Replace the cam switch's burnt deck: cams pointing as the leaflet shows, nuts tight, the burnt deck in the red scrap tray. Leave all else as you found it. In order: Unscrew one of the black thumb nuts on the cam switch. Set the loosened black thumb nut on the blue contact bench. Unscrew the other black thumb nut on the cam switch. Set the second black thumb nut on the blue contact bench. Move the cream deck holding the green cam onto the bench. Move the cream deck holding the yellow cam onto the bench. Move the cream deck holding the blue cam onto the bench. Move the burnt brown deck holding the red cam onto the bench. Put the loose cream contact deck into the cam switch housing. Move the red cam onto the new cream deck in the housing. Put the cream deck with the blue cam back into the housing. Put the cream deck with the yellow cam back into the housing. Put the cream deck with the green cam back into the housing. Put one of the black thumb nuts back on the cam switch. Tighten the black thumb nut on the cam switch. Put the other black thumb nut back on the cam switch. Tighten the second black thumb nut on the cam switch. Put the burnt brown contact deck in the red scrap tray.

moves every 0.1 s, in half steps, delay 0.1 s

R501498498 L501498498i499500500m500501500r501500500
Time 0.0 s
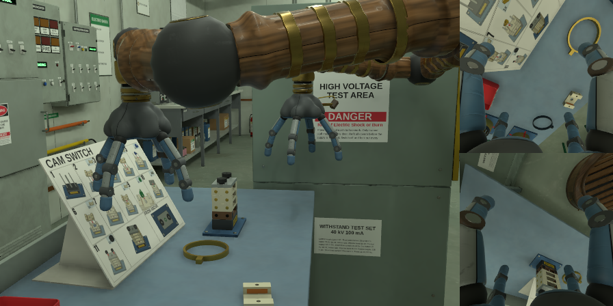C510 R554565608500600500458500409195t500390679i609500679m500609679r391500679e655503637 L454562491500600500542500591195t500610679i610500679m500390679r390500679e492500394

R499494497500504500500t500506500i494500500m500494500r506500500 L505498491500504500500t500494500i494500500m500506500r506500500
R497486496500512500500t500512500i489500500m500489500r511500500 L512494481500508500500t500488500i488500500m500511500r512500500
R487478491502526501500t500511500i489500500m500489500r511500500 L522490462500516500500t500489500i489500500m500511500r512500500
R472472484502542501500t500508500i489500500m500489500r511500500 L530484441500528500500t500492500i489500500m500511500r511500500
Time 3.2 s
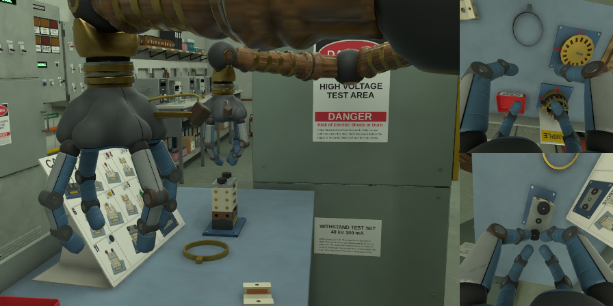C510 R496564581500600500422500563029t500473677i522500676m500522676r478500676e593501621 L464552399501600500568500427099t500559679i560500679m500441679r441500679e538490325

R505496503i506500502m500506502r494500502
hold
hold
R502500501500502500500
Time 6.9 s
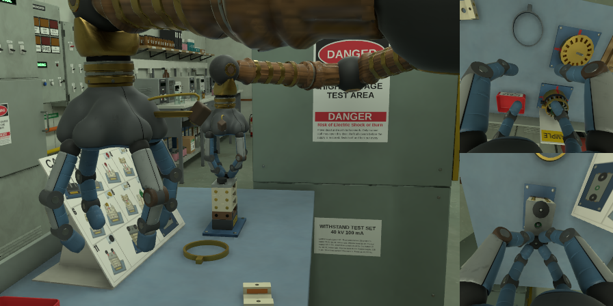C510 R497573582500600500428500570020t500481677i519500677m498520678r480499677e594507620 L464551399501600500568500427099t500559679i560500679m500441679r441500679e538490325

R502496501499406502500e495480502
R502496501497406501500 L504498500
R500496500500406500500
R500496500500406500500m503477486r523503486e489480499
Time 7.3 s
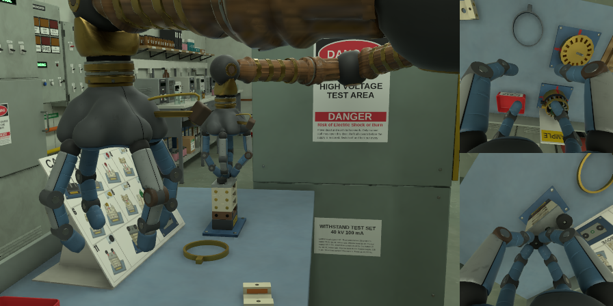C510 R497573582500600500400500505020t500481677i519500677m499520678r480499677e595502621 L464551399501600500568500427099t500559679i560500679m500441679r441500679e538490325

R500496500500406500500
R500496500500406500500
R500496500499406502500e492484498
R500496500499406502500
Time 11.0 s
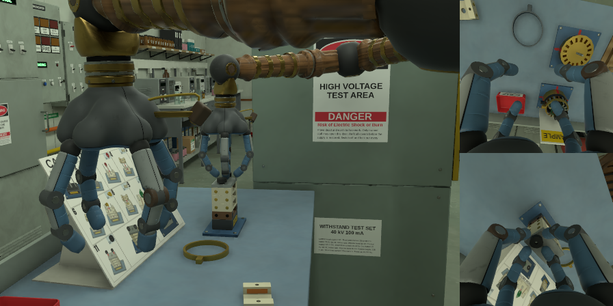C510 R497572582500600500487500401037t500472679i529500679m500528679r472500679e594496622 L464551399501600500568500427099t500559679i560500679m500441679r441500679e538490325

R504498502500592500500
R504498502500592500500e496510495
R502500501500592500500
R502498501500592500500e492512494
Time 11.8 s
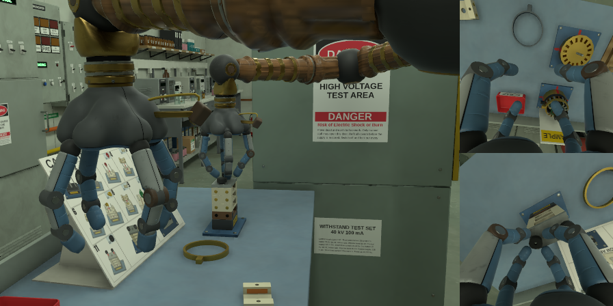C510 R497572582500600500400500498037t500472679i529500679m500528679r472500679e594501621 L464551399501600500568500427099t500559679i560500679m500441679r441500679e538490325

R504500500500596500500 L504498502
R502498501500596500500e495516493
R504500502500596500500
R504500502500596500500e497520492
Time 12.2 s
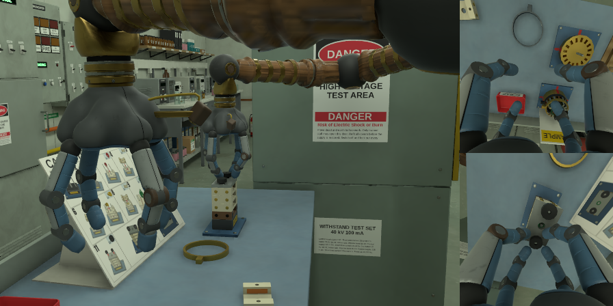C510 R497572582500600500425500567037t500472679i529500679m500528679r472500679e594505621 L464551399501600500568500427099t500559679i560500679m500441679r441500679e538490325

R504500500500596500500
R503498499500598500500e497522492
R503500499502598501500
R502498501502596501500e497524489
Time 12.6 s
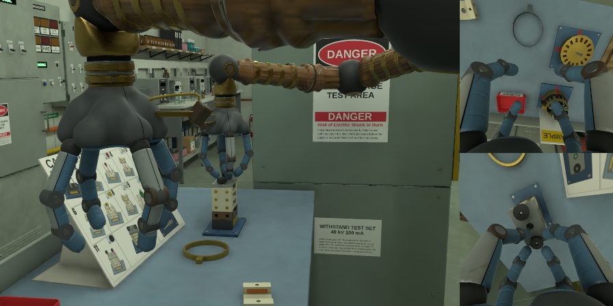C510 R497572582501600500490500599037t500472679i529500679m500528679r472500679e594510619 L464551399501600500568500427099t500559679i560500679m500441679r441500679e538490325

R502498501500596500500e498522490
R504498502500592500500
R504500500500560500500
hold
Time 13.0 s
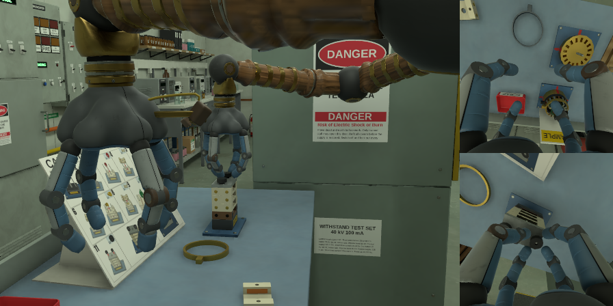C510 R497572582501600500558500581037t500472679i529500679m500528679r472500679e595515617 L464551399501600500568500427099t500559679i560500679m500441679r441500679e538490325

hold
hold
Rt500505500i495500500m500496500r504500500
R502498501500498500500
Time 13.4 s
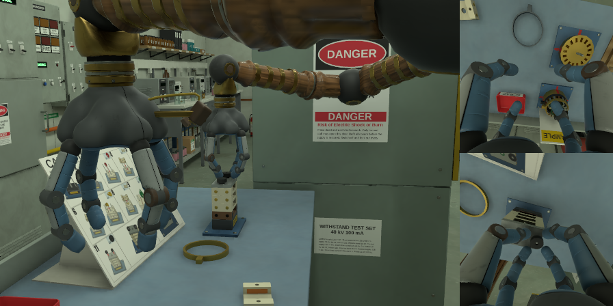C510 R497572582501600500566500575037t500472679i529500679m500528679r472500679e595516617 L464551399501600500568500427099t500559679i560500679m500441679r441500679e538490325

R502498501500494500500t500505500i495500500m500495500r505500500
R504500500500490500500t500505500i495500500m500495500r505500500e497492501
R504500500499480502500i495500500m500495500r505500500e498488504
R504498502499464502500t500503498i495500497m500495497r504500497
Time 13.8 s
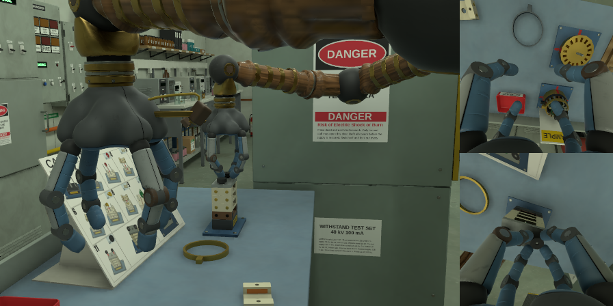C510 R497572582501600500561500579025t500479679i523500679m500523679r478500679e594515617 L464551399501600500568500427099t500559679i560500679m500441679r441500679e538490325

R502498501500438500500t500506495i489499493m501489493r510500494
R502498501500414500500t500509494i486499491m501486491r513500492e494478504
R502496501500406500500t500511494i484499491m501484491r515500492
R502494501499406502500i483500491m501483491r516500491e495472506
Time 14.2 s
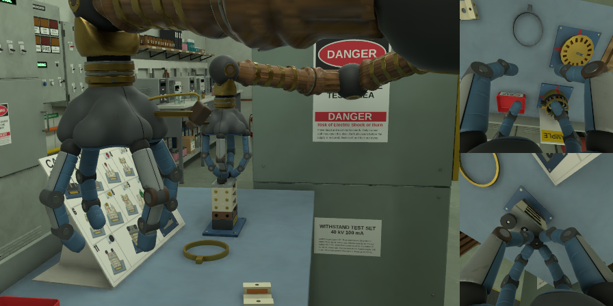C510 R497573582501600500513500599021t500480677i521500677m499521677r480500677e595512619 L464551399501600500568500427099t500559679i560500679m500441679r441500679e538490325

R502494501499406502500t500511494
R502494501500406500500r517501491
R502494501500406500500m502483491e493480501
R502494501500406500500
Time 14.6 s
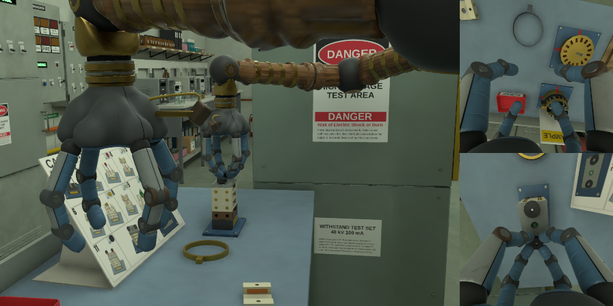C510 R497573582501600501445500584021t500480677i520500677m499521677r480500677e594508620 L464551399501600500568500427099t500559679i560500679m500441679r441500679e538490325

R502494501499406502500e494476504
R500494500499406502500
R500496500500406500500
R500496500500406500500e492484498
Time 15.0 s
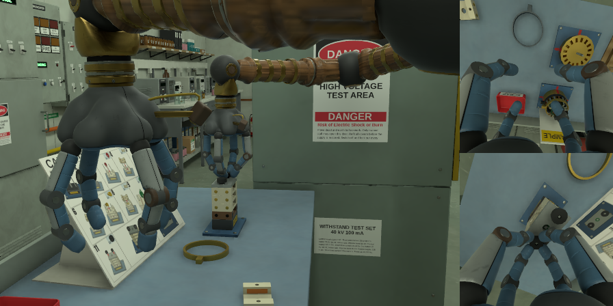C510 R497573582500600500404500527021t500480677i520500678m499520677r480500677e595503621 L464551399501600500568500427099t500559679i560500679m500441679r441500679e538490325

R501494498500406500500
R501496498500406500500e496484500
R501496498498406499500
R501496498498406499500e494484499
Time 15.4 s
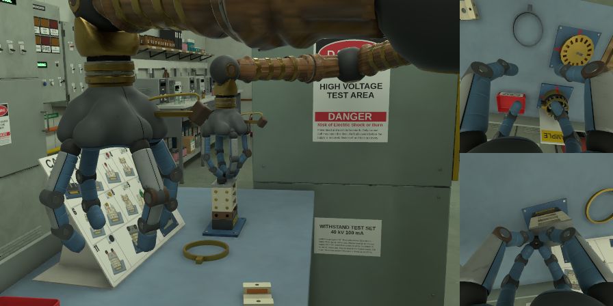C510 R497573582500600501410500457021t500480677i520499678m500520677r480500677e594500622 L464551399501600500568500427099t500559679i560500679m500441679r441500679e538490325

R501496498499404502500
R501496498499404502500
R503496499500406500500e492484498
R501496498500406500500
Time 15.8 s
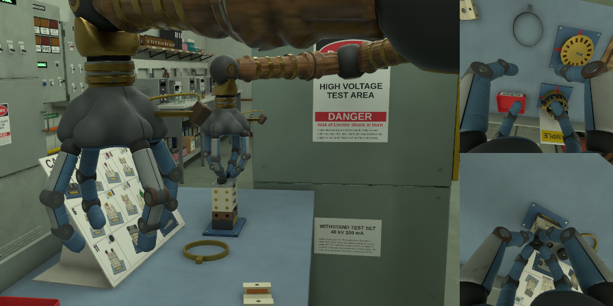C510 R497573582500600500461500408021t500480677i521499678m500520677r480500677e594497622 L464551399501600500568500427099t500559679i560500679m500441679r441500679e538490325

R501496498500406500500
R503496499499406502500e494488499
R503496499499406502500m500484491r515500491
R503496499500406500500
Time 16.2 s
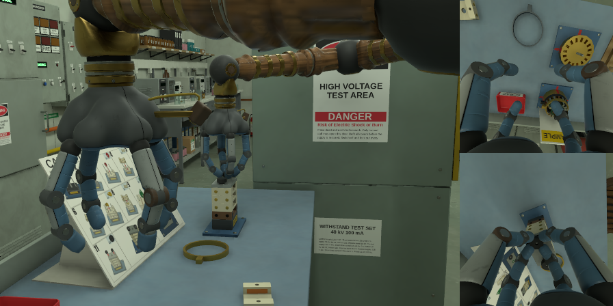C510 R497573582500600500531500405021t500480677i521499678m501520677r481500677e594494622 L464551399501600500568500427099t500559679i560500679m500441679r441500679e538490325

R503496499500406500500e491490495
R503496499500406500500
R503496499499406502500
R503496499499406502500e498496499
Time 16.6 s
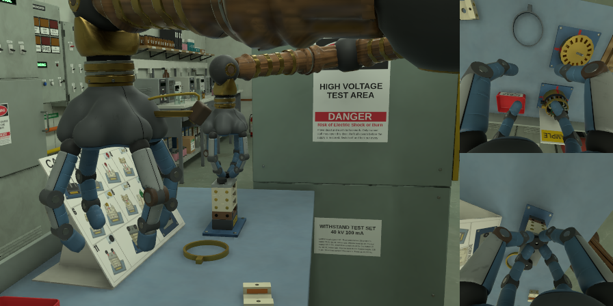C510 R497573582500600500586500449021t500480677i521499678m500520677r481500677e593492622 L464551399501600500568500427099t500559679i560500679m500441679r441500679e538490325

R503496499500406500500
R503496499500418500500e495494497
R502496501498454499500i482502490m499484491r515499492
hold
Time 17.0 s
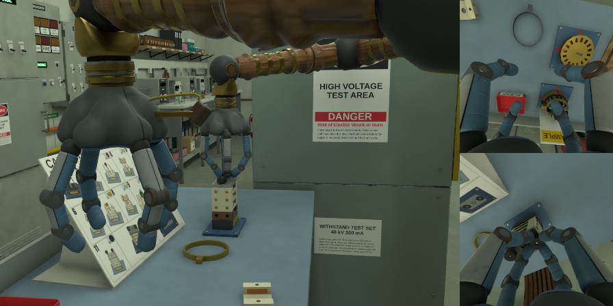C510 R497573582500600500599500510021t500480677i521499678m500520677r481500677e593490623 L464551399501600500568500427099t500559679i560500679m500441679r441500679e538490325

hold
Rt500510495i484501491m500485492r514499492
R503496499499504502500t500505498i493500497m500493497r506500497
R503496499499518502500t500499500i501500500m500501500r499500500
